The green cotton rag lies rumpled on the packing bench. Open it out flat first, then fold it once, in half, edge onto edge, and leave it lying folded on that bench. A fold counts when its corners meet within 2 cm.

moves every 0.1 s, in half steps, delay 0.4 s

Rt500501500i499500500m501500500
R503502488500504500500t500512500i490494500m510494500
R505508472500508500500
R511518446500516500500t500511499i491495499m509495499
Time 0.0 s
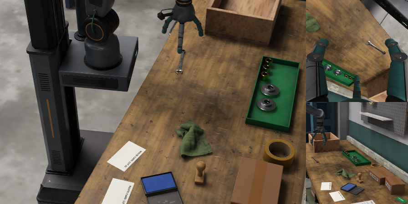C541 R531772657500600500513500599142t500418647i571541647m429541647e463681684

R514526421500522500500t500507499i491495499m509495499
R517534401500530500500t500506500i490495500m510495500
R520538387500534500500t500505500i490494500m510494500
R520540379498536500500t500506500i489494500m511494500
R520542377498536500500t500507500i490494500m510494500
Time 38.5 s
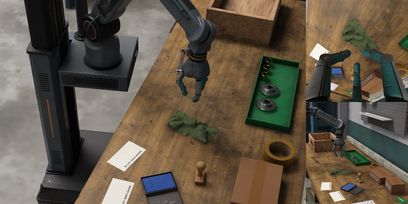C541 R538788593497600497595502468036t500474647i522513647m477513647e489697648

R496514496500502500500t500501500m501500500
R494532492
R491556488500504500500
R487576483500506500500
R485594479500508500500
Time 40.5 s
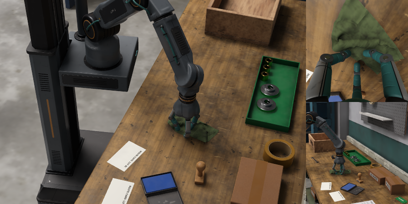C541 R533825586500600500592501460035t500475647i522513647m478513647e496711633

Rt500506500i495497500m505497500
Rt500506500i495497500m505497500
Rt500506500i495497500m505497500
Rt500506500i495497500m505497500
Rt500506499i494497499m505497499
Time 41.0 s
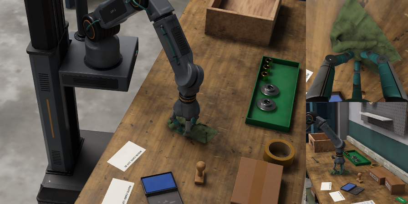C541 R533825586500600500592501460019t500484647i516509647m484509647e496711632

Rt500506499i494497499m505497499
Rt500507499i494496499m505497499
Rt500503499i498498498m506497499
Rt500502498i498498498m506496499
Rt500502498m507496499
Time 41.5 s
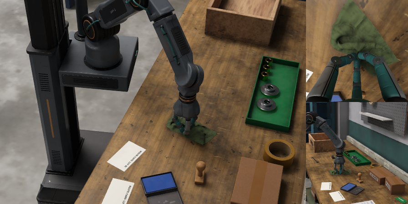C541 R533825586500600500592501460004t500492647i510506648m491505647e496711633

Rm507496499
Rt500506498i493497497m506497496
Rt500509496i488494494m510495493
R498498502t500512494i484492491m513493490
R498488504
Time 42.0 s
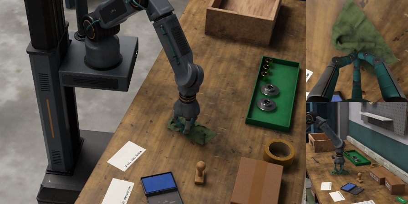C541 R533825586500600500592501460001t500493647i510505648m494503648e496711633

R498474508
R497458512
R497450516
R497452516
R497462514
hold
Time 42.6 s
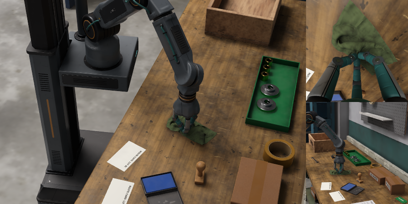C541 R533824587500600500592500460000t500494647i510506648m494503648e495710633

R498490504500500500500
hold
hold
R500498500
hold
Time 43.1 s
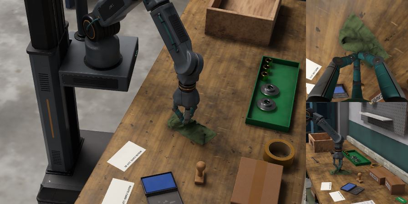C541 R532815589500600500592500460000t500494647i510506648m494503648e493705638

hold
R498498510486500499500
R495498518470500499500
R495496526460500498500
R493496528456500498500
R493496528456500498500
R495496530456500498500
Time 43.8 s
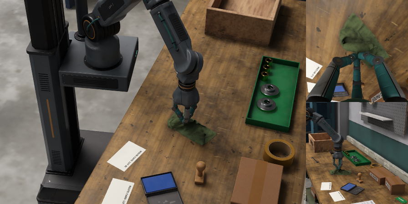C541 R532815590500600496592499460000t500494647i510506648m494503648e493704639

R497498530458500498500
R496502532458500498500
R494504532460500496500
R494508536460500496500
R494510538458500496500
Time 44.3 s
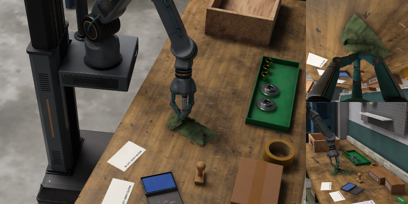C541 R530814595500593464592485463000t500494647i510506648m494503648e492697651

R494516542458500496500
R494520542462498496500
R494522542472498497500
R494524536488500497500
R495522528500500500500
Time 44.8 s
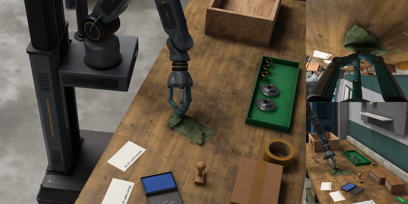C541 R529816601501579438591474469000t500494647i510506648m494503648e496696659

R497516516506500500500
hold
hold
hold
hold
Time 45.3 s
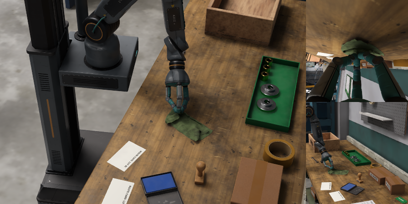C541 R528820609503570428591469474000t500494647i510506648m494503648e506701663

R502500502500510492500
R506500506503518482500
R510500510503524476500
R510500510503526474500
R510500510503526474500
R510500510505526474500
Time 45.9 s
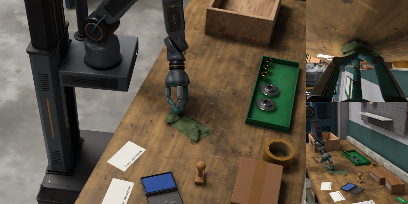C541 R528821610503571429591468472000t500494647i510506648m494503648e507701663

R510500510505526476500
R510500510505524478500i486492492
R506500508503516484500t500504496i491495494m507496494
R504498504t500493499i501500498m496503498
Rt500487500i508504499m489507499
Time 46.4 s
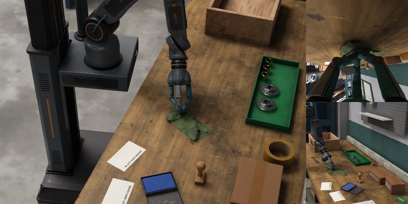C541 R530822612503572431576454455000t500494647i510506648m494503648e507701664

Rt500486501i509505500m488508500
hold
Rt500496500
Rm498501500
R498498500
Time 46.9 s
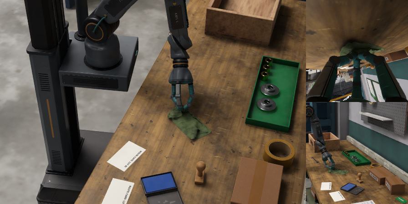C541 R531822613503573432566447446007t500488646i511506646m491505646e507701665

R498486508
R497472516t500497500i502502500m498501500
R499456520502502500500
R501448514504504498500
R504448500514510497500
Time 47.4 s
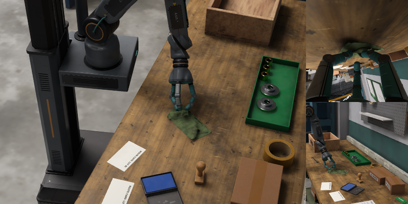C541 R531821613503573432566447446026t500479647i519510647m481511647e507701665

R505450486524514495500
R507450474534518496500
R510450468536520494500
R512448465536520492500
R512448463536520492500
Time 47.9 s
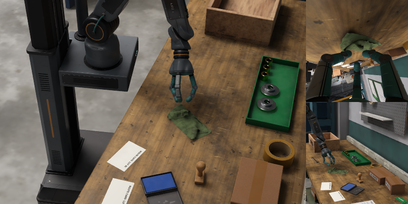C541 R531812616501576435563449441031t500476647i520512647m480512647e500695670

R512448463538520492500
R510450462538520494500
R510450464538520494500
R512452465538520494500
R512452465538520492500
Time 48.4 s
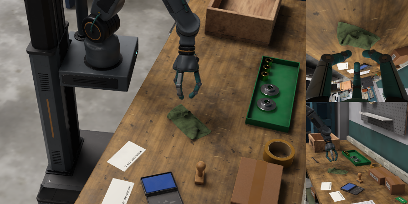C541 R533802609497590457551464421031t500476647i520512647m480512647e488690666

R510452464536518492500
R508456466532516494500
R507464472526514495500
R505476484516508497500
R502488494508504498500
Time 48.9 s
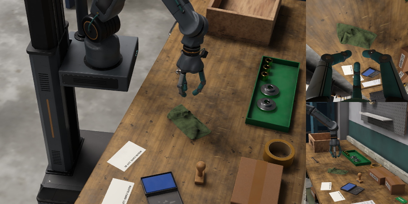C541 R535792602498599485536487408031t500476647i520512647m480512647e486691659

hold
hold
hold
R500516498502492500500t500506500i495497500m504497500
R500532498504484498500
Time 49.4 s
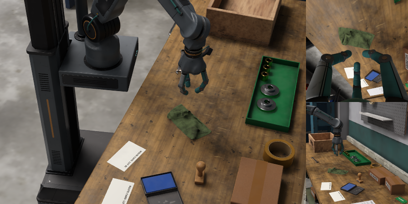C541 R536786598500600500529500404031t500476647i520512647m480512647e486694652

R500554498506474496500i495497500m505497500
R500568498506468494500i499499499m501499499
R502578498508464494500t500505498i495496497m506497497
R502584498508460494500t500501500i499499500m501500500
R502582498510460494500t500503499i496497499m504498499
R502578498508462494500t500505498i493496497m506496497
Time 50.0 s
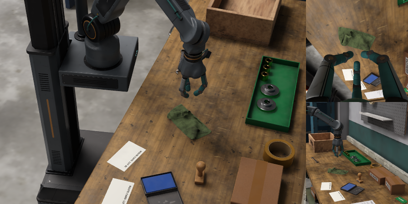C541 R537791598501600502536502407022t500482647i516510647m483509647e488696649

R502574498506468494500t500508496i490494495m510494495
R500572500504478496500t500499500i500501500m499500500
R500568500504488498500t500495502i506504503m495503503
R500560500i507504504m494504504
R500550500500498500500
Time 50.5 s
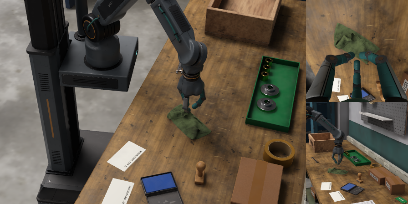C541 R537808597503599510561506421012t500486646i512506645m488507645e492702641

R500538502t500492501i508504501m493504501
R502522510494500500500t500491500i508505500m492505500
R503510518492500502500t500495500i505503500m495503500
R507502524490500502500t500488500i511507500m488507500
R507500526492500502500t500494500i506503500m491505501
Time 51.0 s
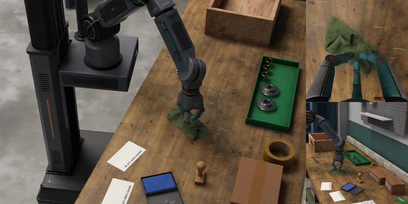C541 R537823597503599513569507428015t500484646i513508646m487508646e497709635

R507500526494500502500t500484500i515508500m480512500
R507500526496500502500t500496500i505503500m488507501
R507500526t500486500i513508500m479512499
R507500526498500502500t500495500i505503500m486508500
R507500526t500484500i514508500m477513498
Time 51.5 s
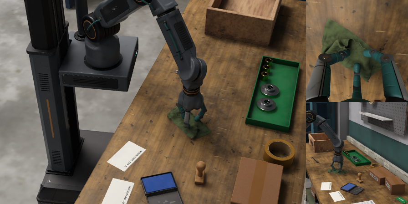C541 R538825601502600507569504428041t500470646i525514647m476513646e498708638

R507500526498500500500t500494500i505503500m487507499
R507498524t500484500i514508500m480511498
R507498526t500494500i506504500m491506499
R507498524500500500500t500484500i515509500m485509498
R507498524t500477500i521512500m490506501
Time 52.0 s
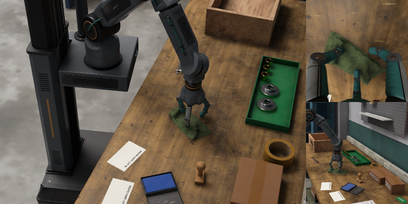C541 R540825606501600505569503428077t500456647i537522647m455526645e500707642

Rt500480500m494503502
R504496510m500500503
R500480502t500496499
R500458500t500505500i496498499m508495501
R496424496t500517500i491495500m512493501
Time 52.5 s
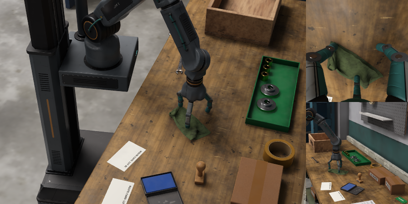C541 R541825611501600504569502428123t500435647i556533648m432539644e501705645

R494398490498500500500t500514500i491495499
R491380482t500508500i491494500m510494500
R489372475496500502500t500502500i491494500m510494500
R487368471t500502500i490494500m510495500
R485366469496500502500t500504500i490495500m510494500
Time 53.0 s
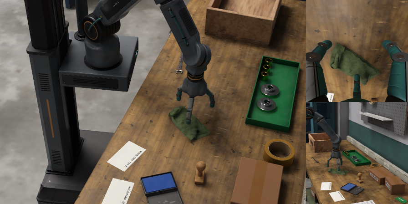C541 R542819612501600504569502428128t500429647i563537647m438536647e498702647

R485372469t500506500i490495500m510494500
R487384473498500502500t500508500i490494500m510494500
R491410480t500508500i490494500m510494500
R493436486498500502500t500508500i490494500m509495500
R494464492t500508500i496498500m505498500
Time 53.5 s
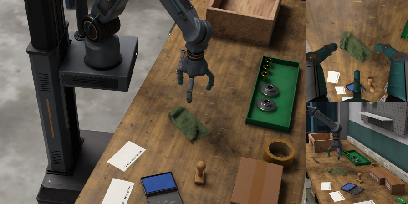C541 R540792607501600501569500428099t500439647i549528647m452528647e488694654

Rt500511500i495497500m503498500
R500494498t500508500i499500500
Rt500503499i493496499m506496499
Rt500504500i499499500m501500500
Rt500504499i496497499m504498499
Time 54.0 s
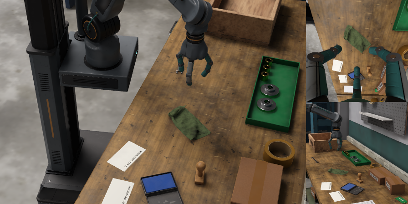C541 R538774603500600500569500428070t500451647i536520647m466520647e484691656

Rt500504500i501501500m498501500
R500502502500498500500t500505500i495497500m505497500
R496518502502490500500t500512500i490495500m510494500
R494536504504478500500t500512500i490494500
R492554506506468500500t500512500i490494500m510494500
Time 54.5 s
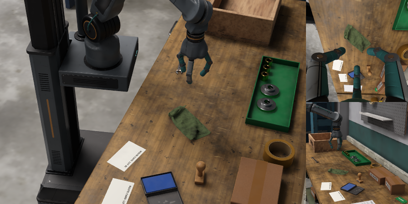C541 R538773602500600500569500428058t500460647i532518646m469518647e484691656

R490566508506460500500t500512500i490494500m510494500
R490572508506456500500t500512500i490494500m509495500
R490574508506454500500t500503499i495497498m505497498
R490574508506454500500t500504500i496498500m504498500
R490574508506454502500t500503499i497498499m503498499
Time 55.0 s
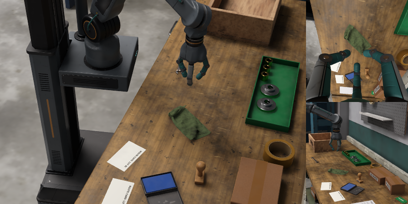C541 R537779603500600502576501435034t500474647i522513646m479512647e484692655

R488574507506454502500t500507498i493496497m507496497
R488574507506454500500t500501500i499500500m501499500
R490572508506454500500t500502499i496498498m504498498
R490570508506456500500t500499501i501501501m499501501
R492568508506462500500t500499501i502501502m498502502
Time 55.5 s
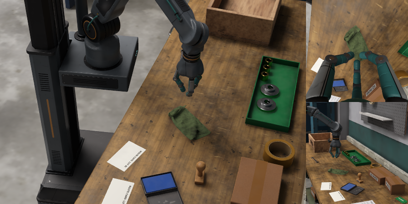C541 R535795605498600506593504464014t500485646i513507646m487507646e488695651

R492564506504470500500m497502502
R494566504502480500500
R496566502
R498558502
R500546502t500494500i506503500m495503500
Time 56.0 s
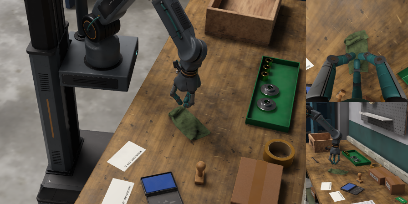C541 R532811606494599509600506497008t500487646i510506645m490506645e493700645

R496526510496500498500t500491500i508505500m492504500
R489512515492500496500t500495500i505503500m495502500
R485500521492500494500t500487500i512507500m487507500
R483500523494500496500t500495500i505503500m492505501
R485500523496500496500t500484500i514508500m481511500
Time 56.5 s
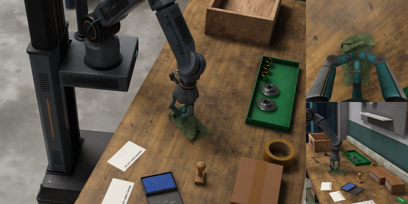C541 R532824607493599510600506506013t500485647i512507647m488507646e497706640

R485500523496500498500t500496500i504502500m488507501
R485500523t500485500i513507500m479512499
R487500521498500500500t500495500i505503500m486508500
R487500521t500482500i514508500m478513498
R485500521t500490500i506503500m488507499
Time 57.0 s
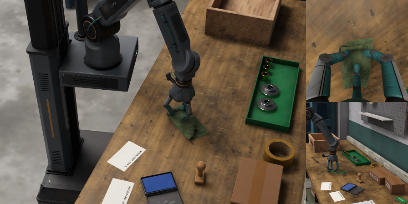C541 R529825610497600505600503506040t500471647i524514647m475514646e496703643

R485498521500500500500t500480499i517509499m480512497
R485498521t500472498i521512500m475515496
Rt500481500i518511500m477514496
R496496508t500492500m497502502
R500484502i503502499m509495504
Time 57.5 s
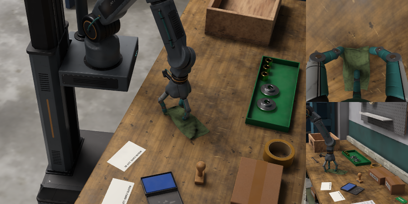C541 R526825615497600504600503506081t500453647i538522647m452527645e494700646

R500468500t500514500i496498499m515491504
R502446496498502498500t500517500i491494499m516491502
R506430490498504498500t500510500i490494500m513492501
R513424481498514500500t500502500i489494500m512493501
R519426473498526500500t500499500i489494500m511493500
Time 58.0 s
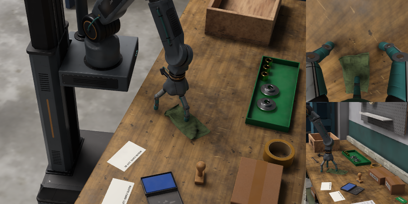C541 R524825618497600504600503506125t500432646i558533647m434538644e493699648

R528428463498536500500t500502500i489494500m511494500
R530430457498540500500t500506500i489494500m510494500
R534430454498542500500t500509500i490494500m510494500
R534430452498542498500t500510500i490494500m510494500
R534432454496540498500t500512500i496497500m509495500
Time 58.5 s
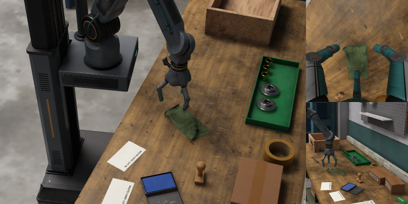C541 R526811615498600502600502499091t500445647i544526646m454527647e487694653

R530436457496538498500t500512500i496498500m504498500
R526446465498530500500t500502500
R517460475498522500500t500503499i493496498m506496498
R511478487t500505500i499499500m501499500
R504490494t500505499i498499499m503498499
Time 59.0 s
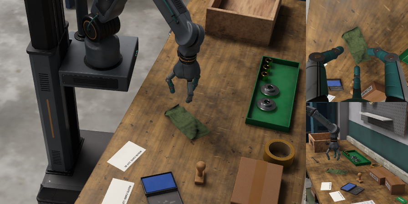C541 R533796605500600501595501468060t500456647i530518646m468518647e486693653

R502496498500502500500t500507499i495497499m506497499
R500498500t500501500i500500501m501500500
Rt500503500i497498500m504498500
Rt500499501i504503501m496502501
R498506498500494498500t500510501i491495501m508495501
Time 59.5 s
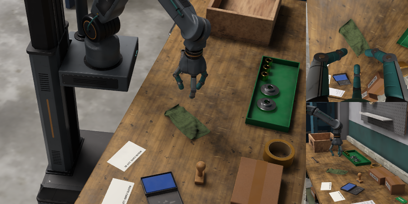C541 R537788600500600500589500454048t500466646i527515646m473516646e487694652

R498520494500480498500t500510501m509495501
R498534492500468496500t500512500i490494500
R499542488500460496500i498499499m504498499
R497546488498458494500t500505498i494496497m505497497
R497548486498458494500t500504500i496497500m504497500
